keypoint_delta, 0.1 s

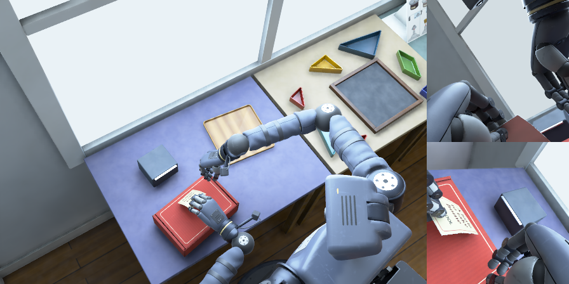R 35 1455 666, 11 97 -22, -94 17 29, 4, tips 14 37 124, 21 57 125, 4 56 125, -12 57 122, -27 59 109. L -13 1420 564, -56 61 55, 45 79 -41, 0, tips 15 -42 123, 21 -53 125, 4 -54 124, -12 -50 121, -27 -52 109. Base. Camera 1603, 2 87 49, 100 -3 0

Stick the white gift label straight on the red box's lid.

R479500483496501501505500498t500500500i500500500m499500500r500500500l500500500 L504516497498498500498498500t501494498i499505498m500503498r500500500l500500500 B500500500
